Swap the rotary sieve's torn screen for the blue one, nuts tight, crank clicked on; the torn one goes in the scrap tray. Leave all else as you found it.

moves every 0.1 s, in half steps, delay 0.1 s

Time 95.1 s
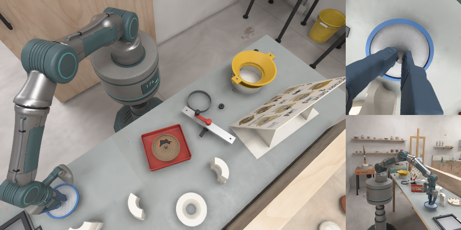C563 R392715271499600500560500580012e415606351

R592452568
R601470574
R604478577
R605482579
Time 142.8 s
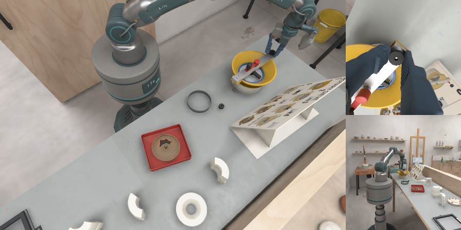C563 R623694435500600501582500443026e532601436

R485496492500612503510
R489496496501570503500
R492494498500526500500
hold
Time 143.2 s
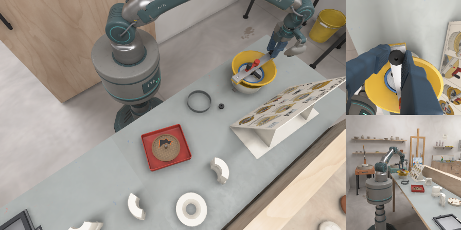C563 R621694434500600500521500402026e530599435

R498496500500490502500
R504498501500448502500
R510498500500406500500
R511496506500384500500
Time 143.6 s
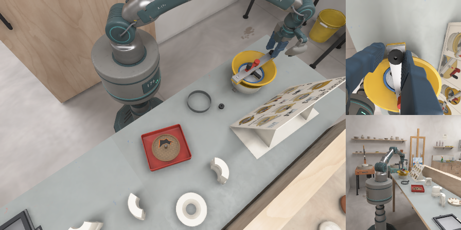C563 R622694433500600500534500406036e531599435

R508496510500380500500
R504496515501378499500
R501496516502380499500
R497496516499380498500
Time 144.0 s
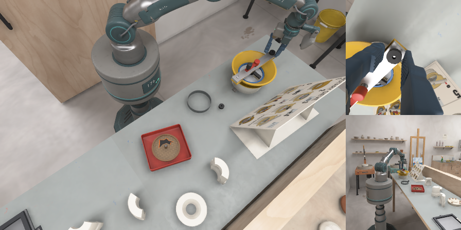C563 R625694435500600500594501467036e533602436

R494498517500380498500
R490496515500380500500
R487496513500380500500
R484496511500380500500
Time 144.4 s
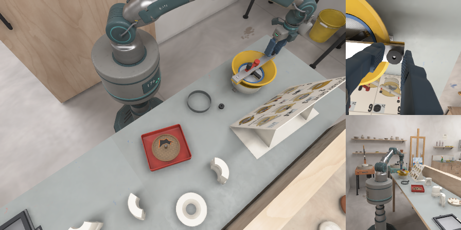C563 R624694439500600500585500553036e532602438

R480496509500380500500
R480496506500380500500
R481498501500380500500
R479498497500380500500
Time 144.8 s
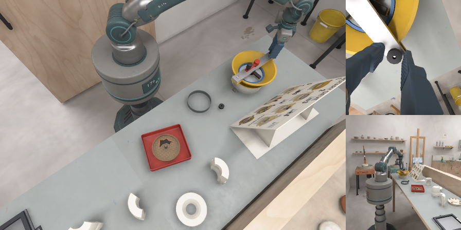C563 R621694441500600500512500599036e530598439

R481498492500380500500
R482496490500380500500
R485496486500380500500
R487496485500380500500
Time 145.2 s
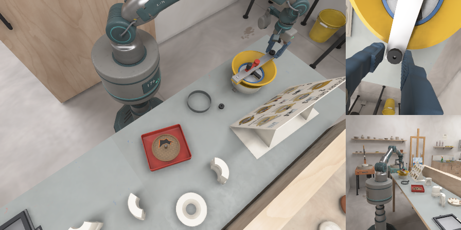C563 R618694440500600500430500571036e528595438

R492496484500380500500
R496496482500380500500
R500496482498380500500
R504496482498380498500
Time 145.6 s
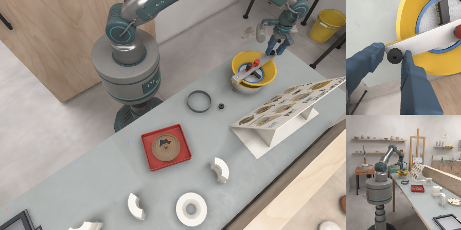C563 R617694436500600500401500490036e527594437

R506498487499380497500
R510498492500380500500
R511500497500388500464
R507500500499430498500
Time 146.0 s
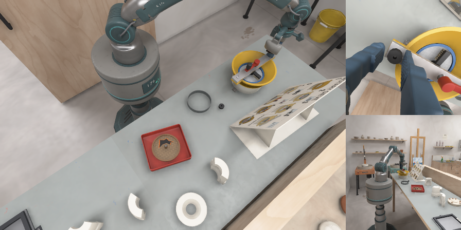C563 R618694434500600500446500416036e529596435

R500496500499474498500
hold
hold
hold
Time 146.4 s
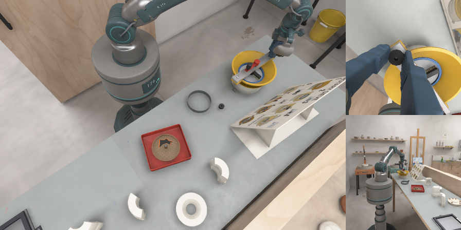C563 R620694434500600500475500403026e529597435

R490496503502550499500
R487496506502600499500
R486496508502620499500
R488496511502620499500
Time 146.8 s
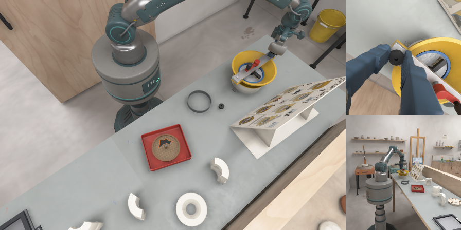C563 R619694434500600499442499418026e529596436

R491496513501620498500
R494496515503620499500
R498496514502620499500
R499496514502620498500
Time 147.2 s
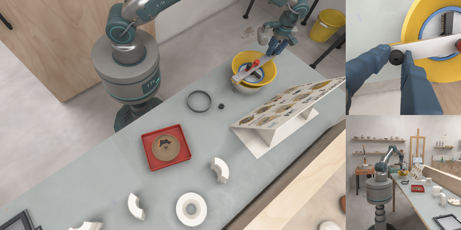C563 R617694436500600499400500494026e528595437

R504496513502620500500
R507496512502620499500
R509496509502620499500
R510496506501620499500
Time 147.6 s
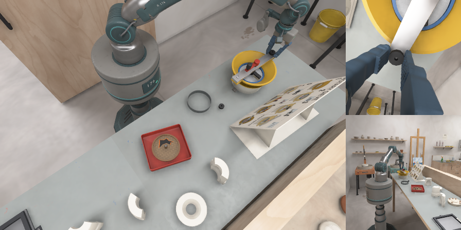C563 R618694439499600499433500574026e529596438

R511496504501620498500
R512494501501620498500
R512494497500620498500
R511494494500620498500
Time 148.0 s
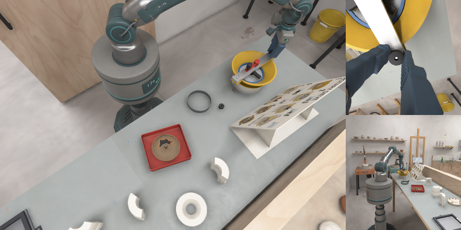C563 R621694440499600500516500599026e531599439

R510494492499620498500
R507494490500620500500
R504494487500620500500
R502494485498622499500
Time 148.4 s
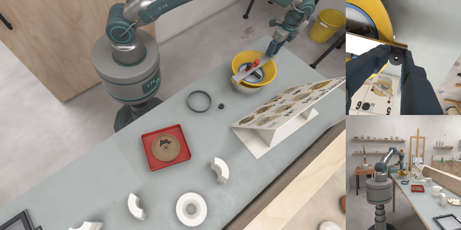C563 R623694439499600501587500550026e532601438

R498494485498624499500
R495496486500624500500
R490496485500624500500
R488496487501614502500
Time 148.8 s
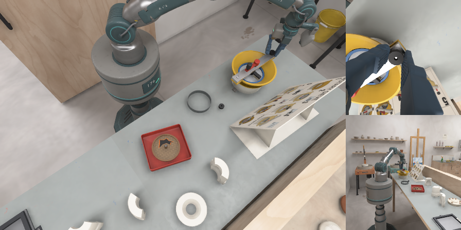C563 R624694436500600500593500463026e532601436

R491496494499574503500
R494496497500528503500
R497496500500506500500
hold
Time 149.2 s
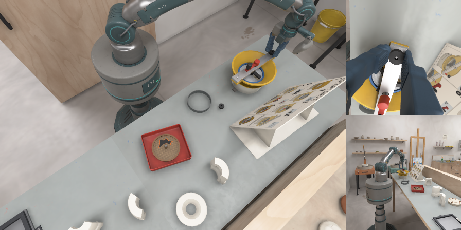C563 R623694434500600500561500421026e531600436

hold
R497496500500502500512
hold
hold
R497496500502500501500
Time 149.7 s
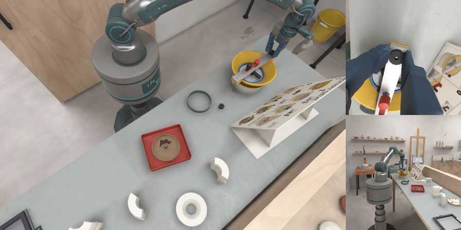C563 R623694434500600500560500420027e531600436

R496498499
hold
hold
hold
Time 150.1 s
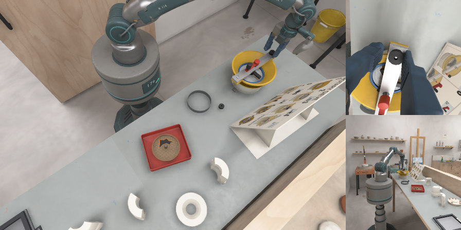C563 R623694434500600500560500420038e531600435

R498472496500498500500
R498446493500492500500
R484428485498470499500
R464426474498446499500
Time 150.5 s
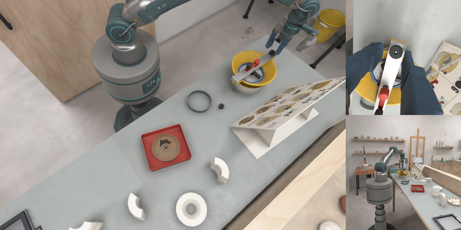C563 R623687433500600500564500423038e531599435

R437438456500430500500
R415456439500420500500
R404474429500414500500
R399484427500414500500
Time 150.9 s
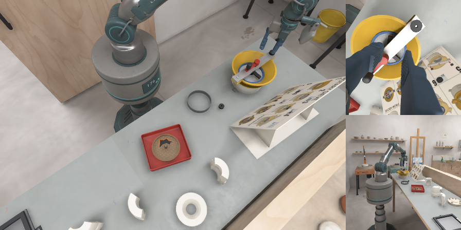C563 R609676423501600500595499468038e520584432

R398490427501414502500
R398490427500412502500
R399496425498412502500
R398506425498414501500
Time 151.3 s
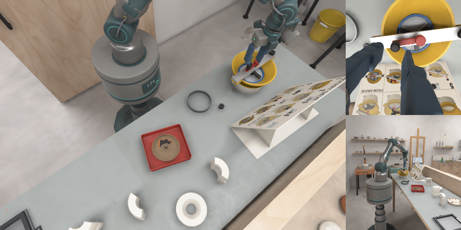C563 R588675407501600501595499532038e504570425

R404522430499414502500
R412538434499416502500
R422560443499418502500
R433578452498418501500
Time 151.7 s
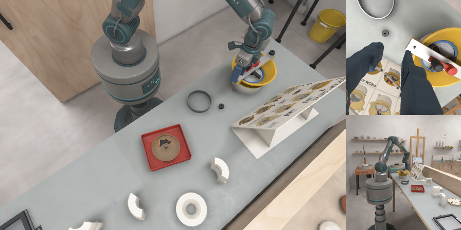C563 R568681392500600500558500582038e493564420

R447596462498416501500
R460606471498416501500
R475602481498422500500
R485590489498432500500
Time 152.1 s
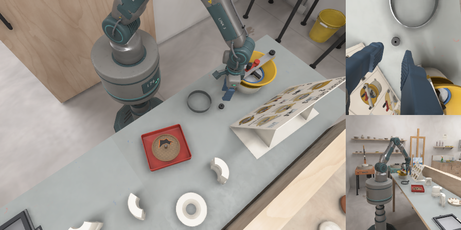C563 R558702385500600500500500600038e497568413

R492566498498450500500
R494540499500468500500
R496520501500484500500
R497510501500492500500
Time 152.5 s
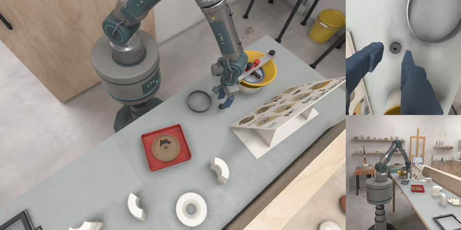C563 R557715384499600500467500594038e504575409

hold
hold
hold
R499520497
R499544496
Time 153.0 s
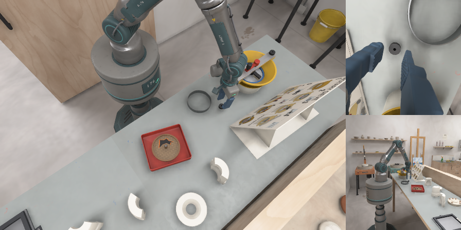C563 R557716384499600500465500594038e505575408

R502548494
R502534494
R499520496499500497500
R499510497
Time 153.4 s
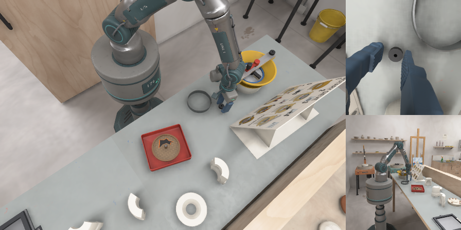C563 R558726383499600500465499594038e510581405

hold
R498498499
R498498499500500500462
hold
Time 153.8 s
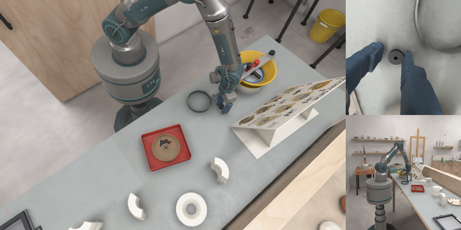C563 R558727382500600500465500594038e511582405

R497498501
hold
hold
hold
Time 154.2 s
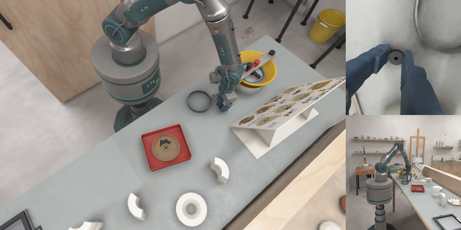C563 R558727382500600500465500594026e511582405

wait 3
R497474501500484500500
R497450501500464500500
R499424502500438500500
R501412503500416500500
